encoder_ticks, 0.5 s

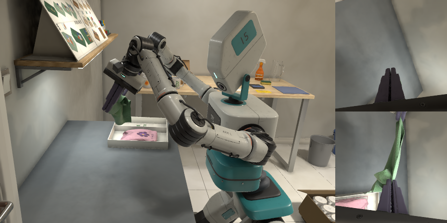R joints 123 34 -78 93 97 -92 -19, 515 -106 301, 53 21 -82, 84 -18 50, 3. L joints 112 25 -64 76 89 -101 124, 559 95 301, 45 -24 -86, 82 -28 50, 2. Torso joints 194. Base. Camera 451 1064 632, -10 -94 -33, -99 9 5
3452,2437,1161,3107,3152,1001,1827,3,3327,2328,1319,2911,3056,898,3462,2,194,0,0,2048

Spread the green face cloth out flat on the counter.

3530,2396,1188,3027,3203,927,1813,4,3468,2306,1242,2833,3140,861,3453,3,193,0,0,2048
